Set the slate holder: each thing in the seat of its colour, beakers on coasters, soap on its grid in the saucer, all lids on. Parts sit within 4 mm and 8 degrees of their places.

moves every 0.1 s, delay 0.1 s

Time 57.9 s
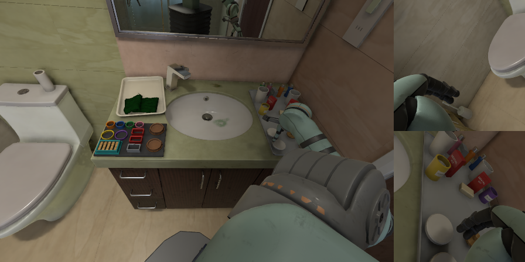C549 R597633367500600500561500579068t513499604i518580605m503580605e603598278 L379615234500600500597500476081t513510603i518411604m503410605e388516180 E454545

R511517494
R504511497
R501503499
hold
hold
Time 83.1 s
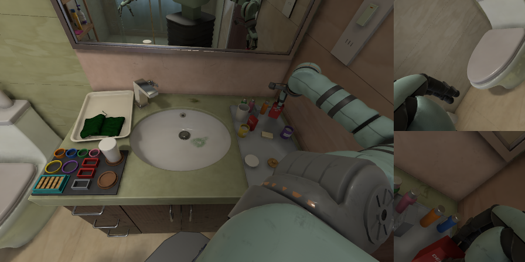C549 R592607389500600500539500592016t513525605i517553605m503554605e613568298 L379615234500600500597500476081t513510603i518411604m503410605e388516181 E454545

R457483507500482500500
R454488507500481501500
R452492506500481501500
R451495504500481500500
R449497503500482501500
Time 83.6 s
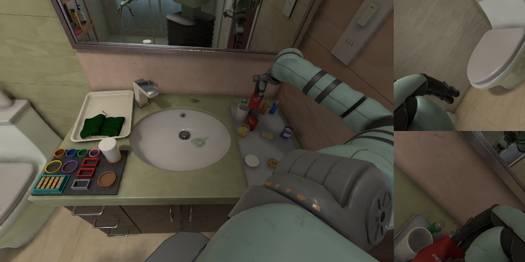C549 R567601393501600500504500600016t513525605i517553605m503554605e609564307 L379615234500600500597500476081t513510603i518411604m503410605e388516180 E454545

R447498502500482501500
R446498501500483501500
R445498499500484501500
R444497496500484501500
R444497494500485501500
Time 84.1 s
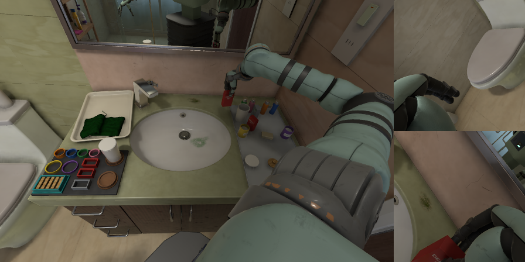C549 R537601394501600500472501596016t513525605i517553605m503554605e601559321 L379615233500600500597500476081t513510603i518411604m503410605e388516180 E454545

R445498493500487501500
R446498491501489501500
R446498489500490501500
R445497487500491501500e468524522
R445498485500493502500
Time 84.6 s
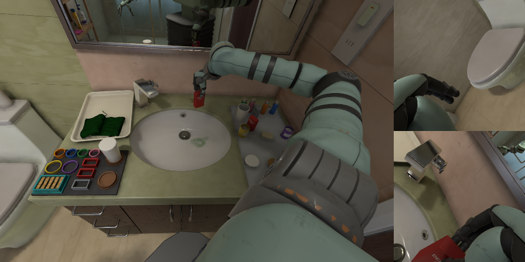C549 R507600390501600500451501587016t513525605i517553605m503554605e587555334 L379615233500600500597500476081t513510603i518411604m503410605e388516180 E454545

R445498483500495501500
R447497481500496501500
R448497478
R449498476
R450498475
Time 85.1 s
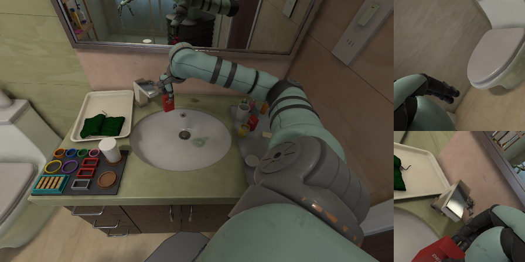C549 R478600380500600500445500583016t513525605i517553605m503554605e565567344 L379615233500600500597500476081t513510603i518411604m503410605e389516180 E454545

R451497474500502500500t500507498i500496499
R452497472500504500500
R453498470500506501500
R455498469500507501500e447509495
R456498467501507500500
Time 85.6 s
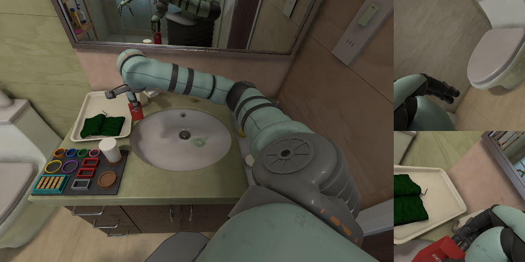C549 R451600365500600500451501587016t513525604i518553606m503554606e538573347 L379615233500600500597500476081t513510603i518411604m503410605e389516180 E454545

R456498465501508500500
R458498465500510501500
R459498464500511501500
R460499462500512501500
R462503462500512501500
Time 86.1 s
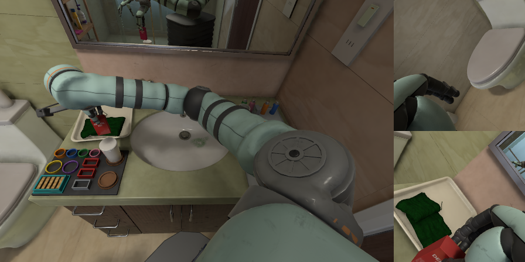C549 R427600346501600500468500595016t513525604i518553606m503554606e509574340 L379616233500600500597500476081t513510603i518411604m503410605e389516180 E454545

R468516467500513501500
R476529474500513500500
R488536485500512500500
R498538495500511501500
R502532500500507501500
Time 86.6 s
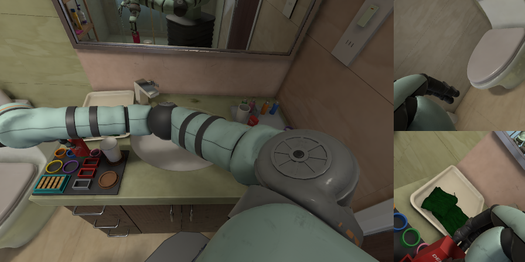C549 R413614332501600500491500600016t513525604i518553606m503554606e489576325 L380616233500600500597500476081t513510603i518411604m503410605e389516180 E454545

R503523501500504501500
R503512500
hold
hold
hold
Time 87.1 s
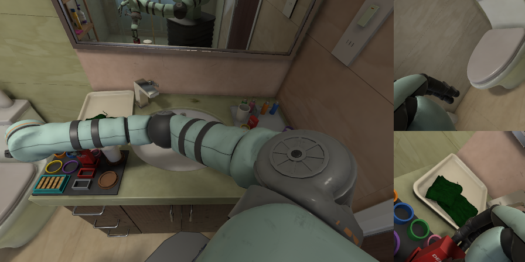C549 R413623332500600500497500600016t513525604i518553606m503554606e488581322 L379616233500600500597500476081t513510603i518411604m503410605e389516180 E454545

hold
hold
R502499501
R503499501
R503498501
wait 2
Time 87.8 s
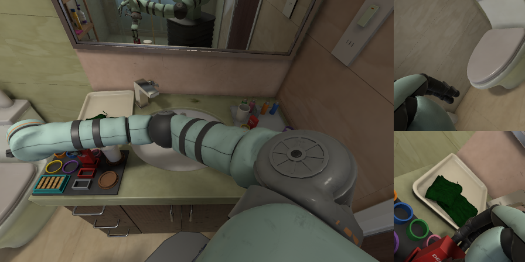C549 R413623333500600500497500600016t513525604i518553606m503554606e489581322 L379616233500600500597500476081t513510603i518411604m503410605e389516180 E454545

hold
R501501500500499500500
R501503501501498500500
R501503501
R502503500501499500500
R502503500
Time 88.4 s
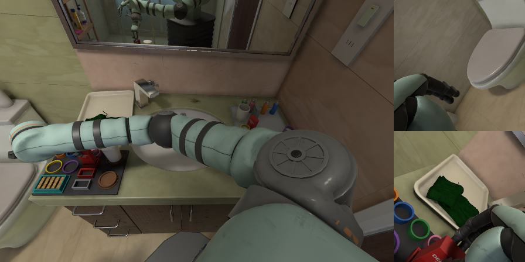C549 R413625333500600501495499600016t513525604i518553606m503554606e489581322 L379616233500600500597500476081t513510603i518411604m503410605e389516180 E454545

R502503500500500500500
R501504500
R501504499
R502503499
R502503500
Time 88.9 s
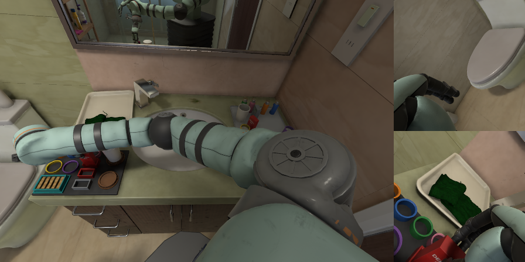C549 R413628333501600501495499600016t513525604i518553606m503554606e489582322 L379616233500600500597500476081t513510603i518411604m503410605e389516180 E454545

R502503500
R502503500
R501503500
hold
hold
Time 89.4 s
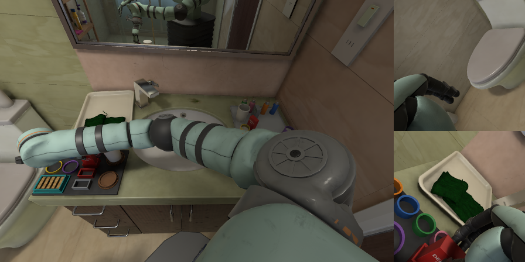C549 R413630333501600501495499600016t513525604i518553605m503554606e489583321 L379616233500600500597500476081t513510603i518411604m503410605e389516180 E454545

hold
R501499500t500504499i500497499m500498499
Rt500501500i500499500m500499500
R502498500t500499500i500501500m500501500
Rt500499500i500502500m500502500
Rt500498500i500502500m500503500
R501496499t500498500i500503500m500503500
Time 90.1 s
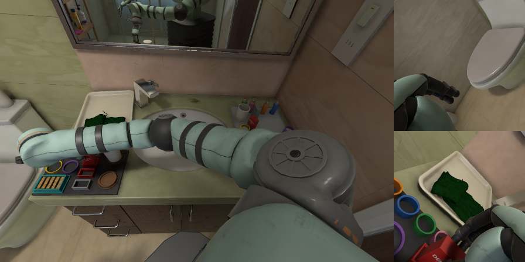C549 R413630333501600501495499600019t512523605i518555606m503555605e489583321 L379616233500600500597500476081t513510603i518411604m503410605e389516180 E454545

R501491499t500497500i500503500m500503500
R502485500i500503500
R502479500e498491505
R502476500
R502484500
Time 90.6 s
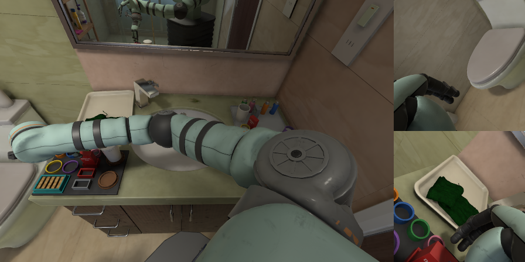C549 R413623333500600501495499600026t512520605i518559606m503558606e489581322 L380615233500600500597500476081t513510603i518411604m503410605e389516180 E454545

hold
hold
hold
R501498500e499506495
Re499519486
Re499526479
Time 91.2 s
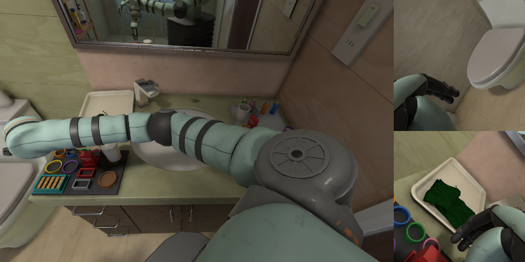C549 R413620333501600501495499600026t512520604i518559606m503559606e489580322 L380615233500600500597500476081t513510603i518411604m503410605e389516180 E454545

Re499526475
Re498523474
Re496519474
Re496515475
R502499500
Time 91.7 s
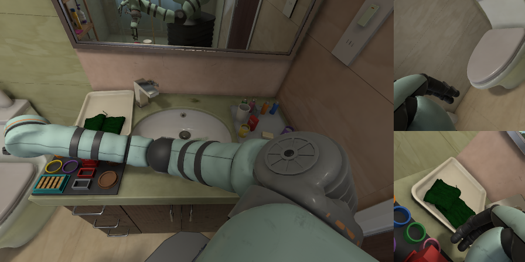C549 R413620333501600501495499600026t512520604i518559606m503559606e488594309 L380615233500600500597500476081t513510603i518411604m503410605e389516180 E454545

hold
hold
R509490505500498500500
R518482511500495500500t500498500i500502500m500502500
R529484518500492500500t500496500i500503500m500504500
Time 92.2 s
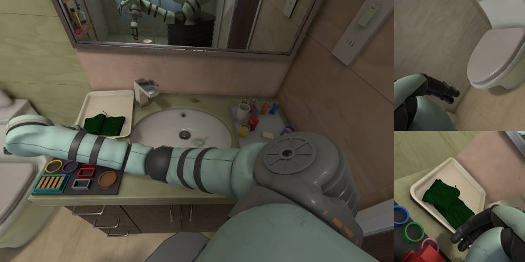C549 R415619334501600501493499600026t512520605i518559606m503559606e489596306 L380615233500600500597500476081t513510603i518411604m503410605e389516180 E454545

R538489524500490500500
R544493528500490500500
R546496530500490500500
R546498529500490500500e545508524
R547498528500490499500e547504524
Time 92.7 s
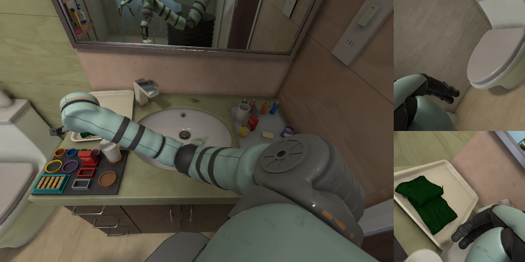C549 R435614347500600501476499597033t512517604i518562606m503562606e507605316 L379615233500600500597500476081t513510603i518411604m503410605e389516180 E454545

R548498528500491499500e548502521
R548499528500492499500e549500518
R548498527500493500500e549497515
R549498526499493500500
R549498526499494500500
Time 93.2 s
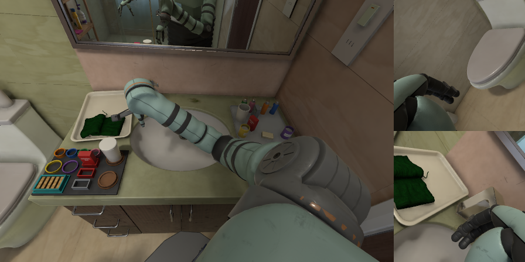C549 R460614363500600501459499591033t512516604i518562606m503562606e534606326 L379615233500600500597500476081t513510603i518411604m503410605e389516180 E454545

R549499525500496500500
R548499524500497499500
R548498524500498499500
R549498523
R550499523
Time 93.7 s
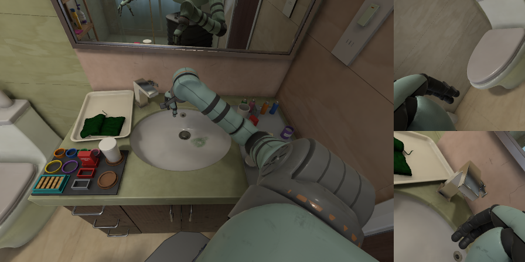C549 R487613377500600501452499588033t512516604i518562606m503562606e559602328 L379615233500600500597500476081t513510603i518411604m503410605e389516180 E454545

R550498522500502500500
R550498521500503500500
R550498521500505499500e522495490
R550498520500506499500e519496490
R550499519500507500500e518495491
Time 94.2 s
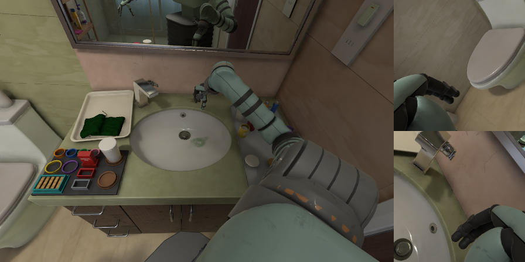C549 R514613389500600500456500590033t512516604i518562606m503562606e576597323 L379615233500600500597500476081t513510603i518411604m503410605e388516180 E454545

R551499519500508500500e516495492
R551498518500509499500e514495493
R550498517501510499500
R551498517501512499500
R551498517500513499500
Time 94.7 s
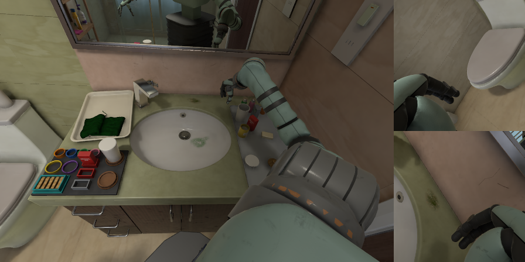C549 R542613400500600500470500595033t512516604i518562606m503562606e585595319 L379615233500600500597500476081t513510603i518411604m503410605e388516180 E454545

R551498516500514499500
R551498516500514500500
R552498515500515500500
R552499514501516499500
R552499513501517499500
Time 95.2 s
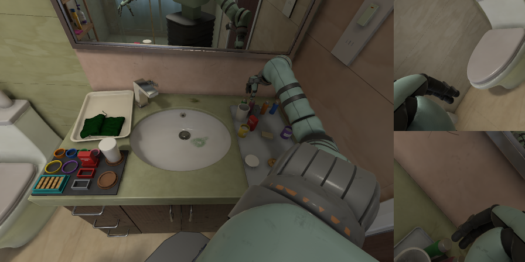C549 R571613410499600499495500600033t512516604i518562606m503562606e590590318 L379615233500600500597500476081t513510603i518411604m503410605e388516180 E454545

R551499513500517499500
R551502513500517499500
R550504512500517499500
R544508510500515499500
R536512507501513499500
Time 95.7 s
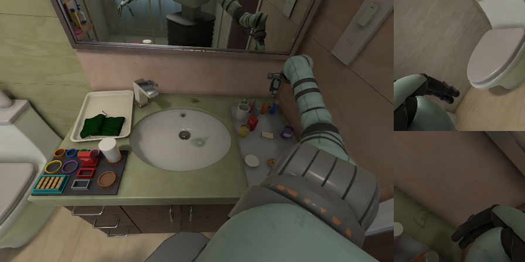C549 R599614417499600499527501596033t512516604i518562606m503562606e590583323 L379615233500600500597500476081t513510603i518411604m503410605e388516180 E454545

R523515504501509499500
R511516501500505498500
R503510500500503499500
hold
R500498499
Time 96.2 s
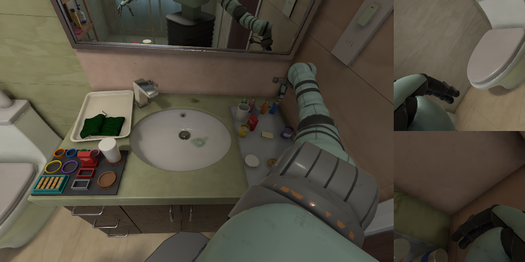C549 R611622420500600499540501591033t512516604i518562606m503562606e587581326 L379615233500600500597500476081t513510603i518411604m503410605e388516180 E454545

hold
R500499499
R499505498
R499510498
R499511498
R499510498t501504500i500496500m500497500
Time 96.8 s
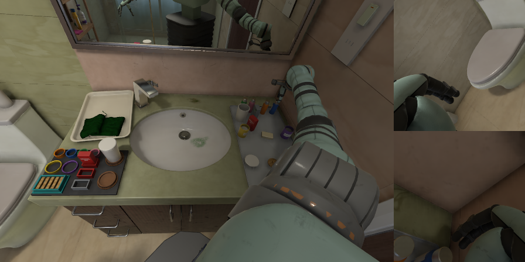C549 R611625420500600500541500591033t512516604i518562606m503562606e586582326 L379615233500600500597500476081t513510603i518411604m503410605e388516180 E454545

R500505498t501506500i500494500m500491500
R500501499i500494500m500494500
Rt500505500i500494500m500494500
Rt500504500i500495500m500495500
R500498498t500504500
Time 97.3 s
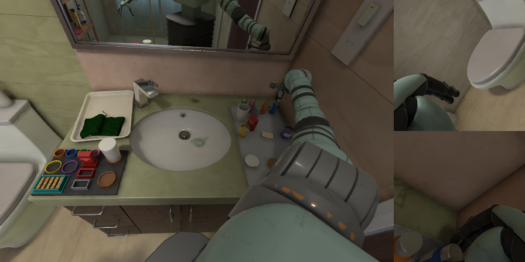C549 R610629420500600500541500591021t513522604i518555606m503556606e586583327 L379615233500600500597500476081t513510603i518411604m503410605e388516180 E454545

Rt500500499m500499499
Rt500504499i500495499m501499499
Rt501509497i500493497m501498498
Rt501511497i500493497m500497499
hold
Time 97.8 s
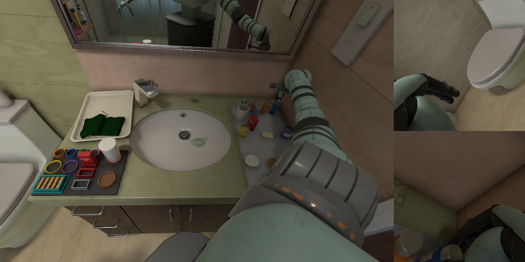C549 R610629420500600500541500591016t513523604i518552606m504552605e586583326 L379615233500600500597500476081t513510603i518411604m503410605e388516180 E454545

R500498499t501511497i499493498m500497499
hold
R500492498t501510498
R500480498501499500500
R500469499501497500500
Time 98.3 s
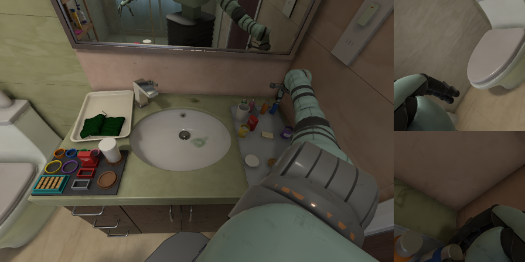C549 R610628420500600500541500591015t513524604i518553605m503552605e586583326 L379615233500600500597500476081t513510603i518411604m503410605e388516180 E454545

R500461499500496500500
R495457496500495500500
R485456493500494500500
R474464489500494500500
R463478484500493500500
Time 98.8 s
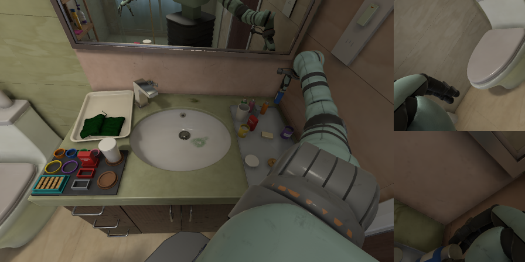C549 R608608419500600500533500594015t513524604i518553605m503552605e591578325 L379615233500600500597500476081t513510603i518411604m503410605e388516180 E454545

R456489482500492500500
R454495481499493500500e498517491
R453498481499493501500
R453498481499493501500
R454498481500493501500
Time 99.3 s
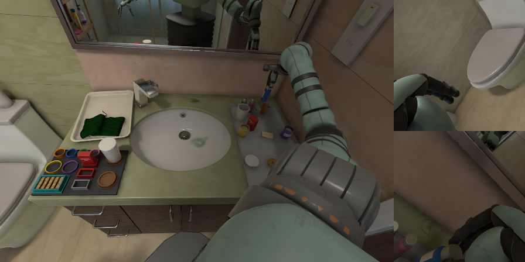C549 R585602410501600501520499598015t513524604i518553605m503552605e592585319 L379615233500600500597500476081t513510603i518411604m503410605e388516180 E454545

R456498482500493501500
R460498484499495501500
R466499486499496501500
R476499490
R489498495
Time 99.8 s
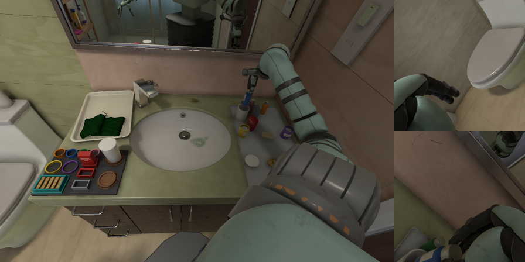C549 R562602401501600500510500600015t513524604i518553605m503552605e590589318 L379615233500600500597500476081t513510603i518411604m503410605e388516180 E454545

R498498498
hold
hold
hold
hold
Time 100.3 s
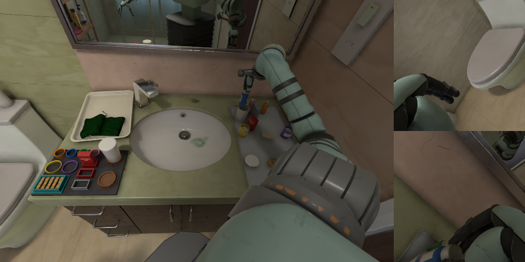C549 R560602400500600500509500600015t513524604i518553605m503552605e590589318 L379615233500600500597500476081t513510603i518411604m503410605e388516180 E454545

R499498498
hold
R499498498
hold
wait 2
B506506500
